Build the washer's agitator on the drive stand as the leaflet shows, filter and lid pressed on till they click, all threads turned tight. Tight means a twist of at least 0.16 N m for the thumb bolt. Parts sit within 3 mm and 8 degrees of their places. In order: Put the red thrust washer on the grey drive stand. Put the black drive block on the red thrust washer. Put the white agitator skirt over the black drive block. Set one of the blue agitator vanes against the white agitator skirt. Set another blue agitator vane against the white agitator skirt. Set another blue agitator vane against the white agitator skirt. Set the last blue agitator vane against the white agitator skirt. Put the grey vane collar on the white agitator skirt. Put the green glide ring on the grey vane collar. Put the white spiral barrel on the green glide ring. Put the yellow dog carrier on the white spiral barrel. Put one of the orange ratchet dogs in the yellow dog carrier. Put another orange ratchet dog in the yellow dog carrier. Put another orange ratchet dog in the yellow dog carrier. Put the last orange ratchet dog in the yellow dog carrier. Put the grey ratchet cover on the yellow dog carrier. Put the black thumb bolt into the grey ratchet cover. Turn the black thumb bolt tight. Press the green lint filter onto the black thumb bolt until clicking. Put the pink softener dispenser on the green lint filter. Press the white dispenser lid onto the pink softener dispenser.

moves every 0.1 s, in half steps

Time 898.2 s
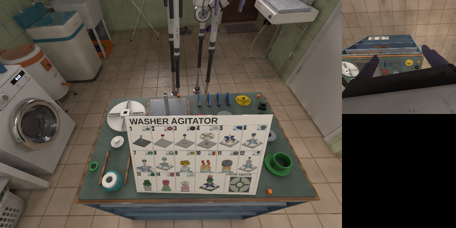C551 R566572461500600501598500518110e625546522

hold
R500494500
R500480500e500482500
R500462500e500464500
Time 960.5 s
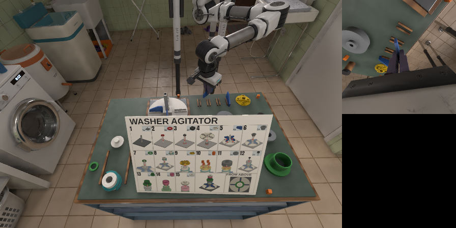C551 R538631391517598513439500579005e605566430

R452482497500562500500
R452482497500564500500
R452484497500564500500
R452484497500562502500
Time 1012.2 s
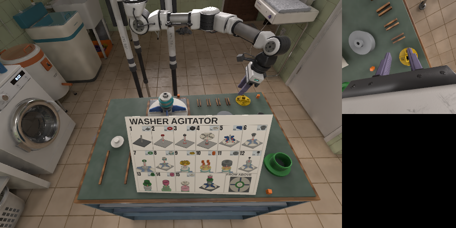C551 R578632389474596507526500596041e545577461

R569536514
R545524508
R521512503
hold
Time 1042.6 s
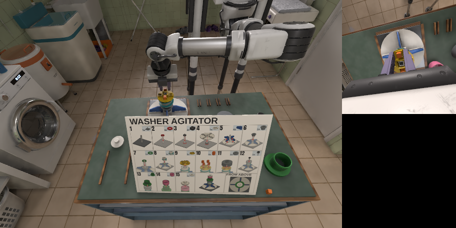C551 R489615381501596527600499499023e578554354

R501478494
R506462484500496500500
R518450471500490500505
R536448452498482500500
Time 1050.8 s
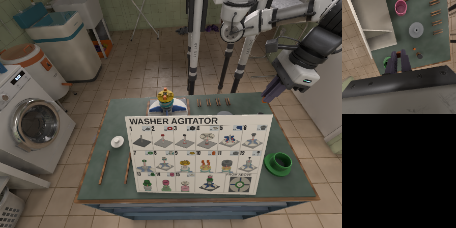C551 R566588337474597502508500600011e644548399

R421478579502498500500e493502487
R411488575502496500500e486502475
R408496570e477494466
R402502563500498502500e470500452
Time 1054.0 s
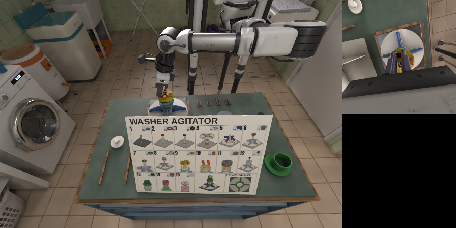C551 R482615374475597501501500600011e585553355

R500500500500500500512
hold
hold
hold
hold
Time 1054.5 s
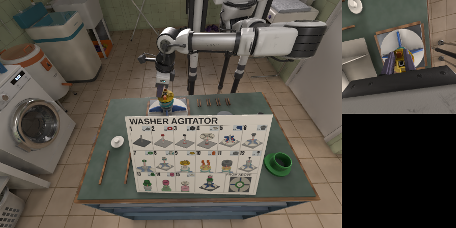C551 R482615374475597501501500600023e585553355

hold
R502496500
R504486499
R512474499500496500500
R524464496500490498500
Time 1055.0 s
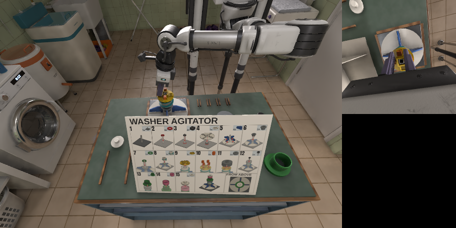C551 R482613374475597500501500600023e586552356

R543466491501476494505
R566480484502458489500e543484516
R587498479504446485500e557502515
R601512475504440485500e567504521
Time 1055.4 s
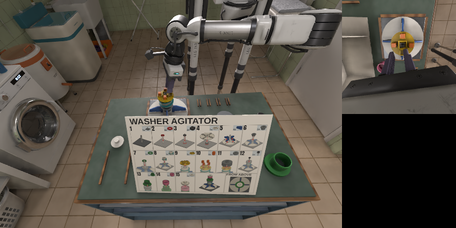C551 R493608372480598496480500598023e595549359

R607520476505444486500e578494532
R609524475505450488500e584494539
R609526475507456488500
R609528475506462490500
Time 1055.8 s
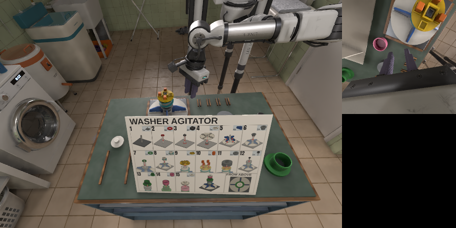C551 R517612366492600495442500581028e612549366

R608530478506468492500
R606532478505472495500
R603534477505476495500
R603536477503478495500
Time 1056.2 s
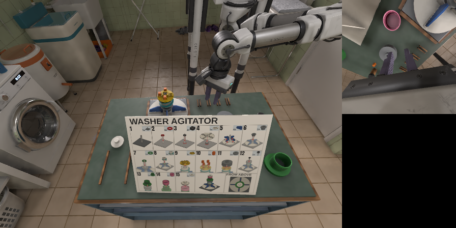C551 R539619362497600497426499567028e629552378

R603540477503482495500
R602540479503484497500
R600542478503486497500
R600544478501488498500
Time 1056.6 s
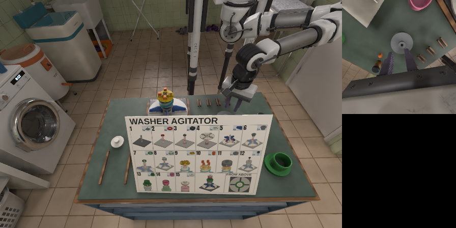C551 R559627357499600500418499558028e643557392

R598546478501492498500
R594546479501494498500
R576540481
R552530487
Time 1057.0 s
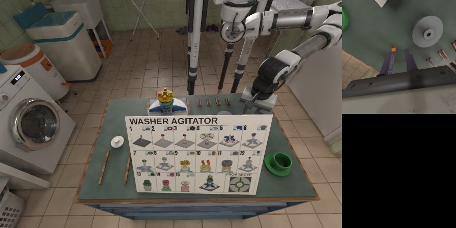C551 R577636353500600501416499554028e651562404

R531518492
R514508497
hold
hold
hold
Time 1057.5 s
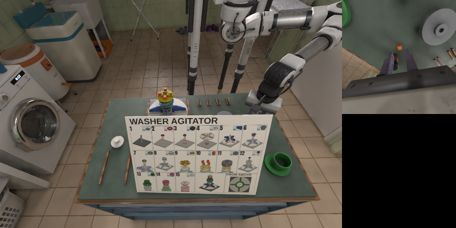C551 R581638352500600501416500554028e652563406

hold
R500508500
R500518502
R499532502500498500500
R499540502
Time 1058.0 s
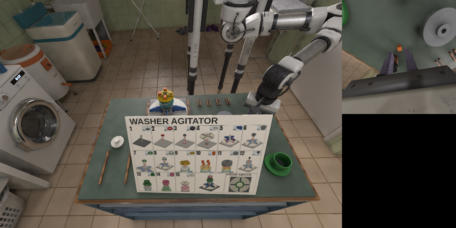C551 R581642353500600501416500554028e652565406

R500540500
R500534500e503526497
R500524500
R500514500
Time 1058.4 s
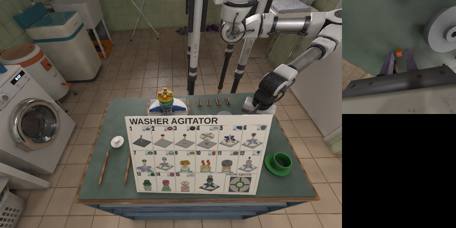C551 R581649353500600501416500553028e652569405

R500506500
hold
hold
R500500500500500500472
hold
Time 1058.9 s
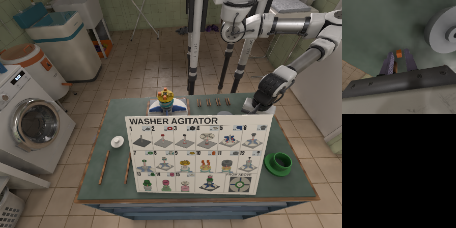C551 R581650353500600501416500553028e652570405

hold
hold
hold
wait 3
R500492500
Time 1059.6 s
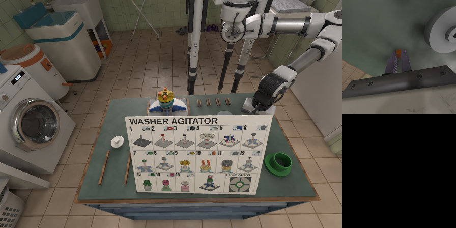C551 R581650353500600501416500553011e652570405

R498480500
R490466502500504500500
R479454505500508500500
R453444511500518500500
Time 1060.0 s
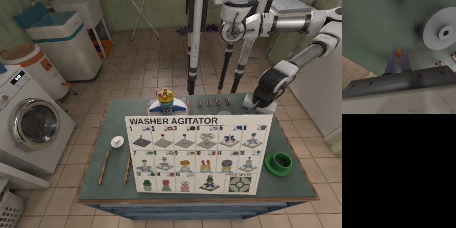C551 R579643353500600500417500556011e651566404

R432440517500524500500
R415438521500530500500
R407438523502532500500
R403440526502532500500
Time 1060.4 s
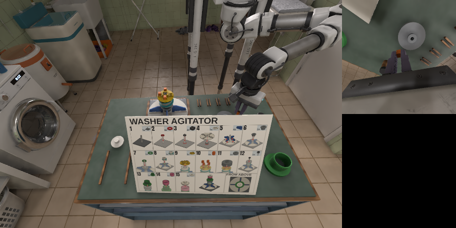C551 R564631357501600500429500571011e645560394

R401442526500532502500
R401442524500532502500
R401442524500532502500
R399446525500532500500
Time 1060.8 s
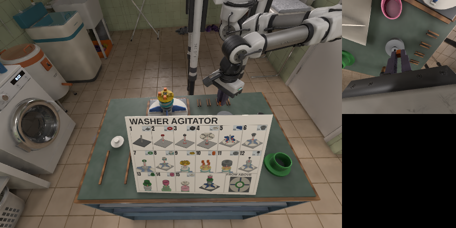C551 R544619362500600500447500585011e632553380

R397450525500532500500
R395456526500532500500
R393460526500532502500
R392470529500534502500
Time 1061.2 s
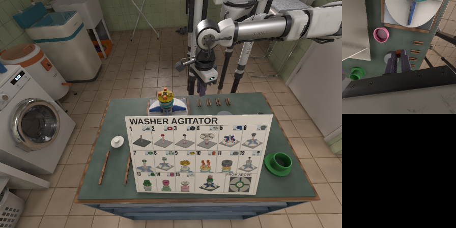C551 R523609367501600500468500595011e612547367

R390480529500536502500e387498449
R393496526500536500500
R401508524500536500500
R426514518500528502500
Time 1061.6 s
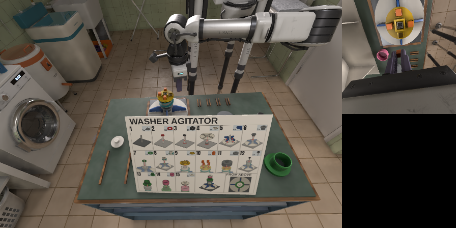C551 R501608372501600500493500600011e590547358

R452512514500518502500
R477508506
hold
R500500498500500500500
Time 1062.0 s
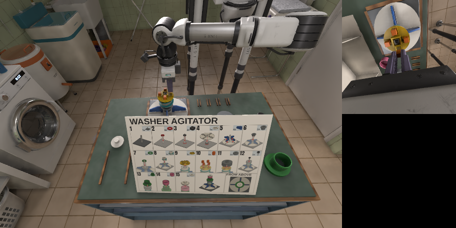C551 R494610374501600500501500600011e583549356

hold
hold
R500504500
R500508500
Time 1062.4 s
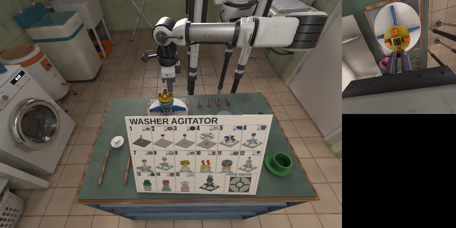C551 R495610374501600500501500600011e583549356

R500514500
R500518500
R500520500
R502520500
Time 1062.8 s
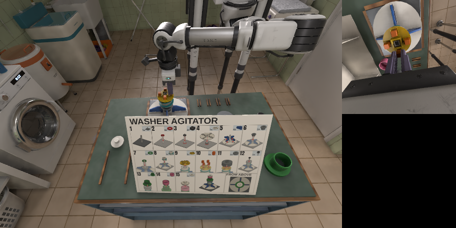C551 R494614374501600500501500600011e583550356

R502516500
R500510500
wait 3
R500500500500500500512
hold
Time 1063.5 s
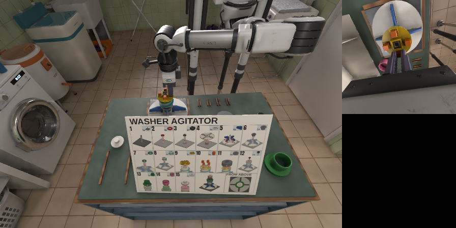C551 R495615374501600501501499600011e583551355

hold
hold
hold
hold
R500496500
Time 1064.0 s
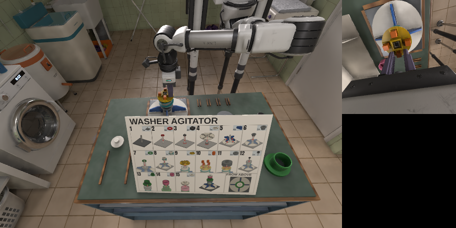C551 R495615374501600501501499600023e582551355

R500484500
R508472498499502502500
R519462495499506506500
R541468490500510510519
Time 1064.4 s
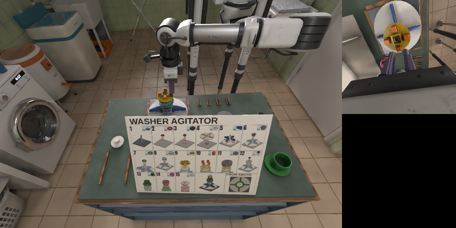C551 R497609373498600500504500600023e586549357

R568484481502516516500
R589506476503522520500
R600520471503524522500
R601530473504524524500
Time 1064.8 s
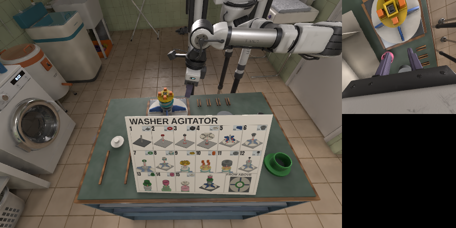C551 R515611369484599503519500598042e611559362

R601536473505522521500
R601540475505522521500
R601544475507522519500
R599548476507522519500
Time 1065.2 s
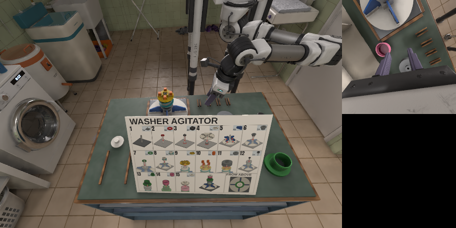C551 R535619364469595511534500594042e636578379

R597550476509522518500
R594554479509522518500
R588556481509520518500
R574550482508518515500
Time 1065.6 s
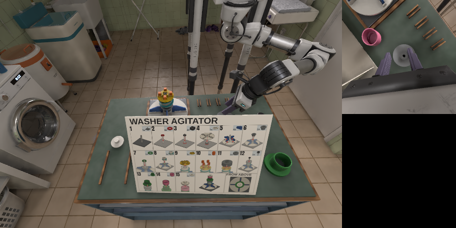C551 R553630360459588522547500588042e648595398

R552536487506514509500
R529520493503508505500
R512510499
hold
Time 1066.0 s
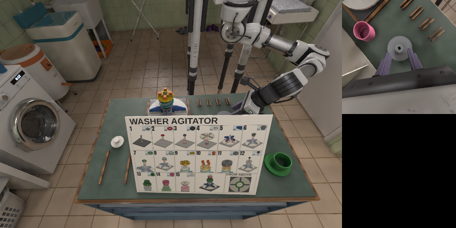C551 R559634358456586526552500586042e649601403

hold
hold
hold
R496506501
R491514504
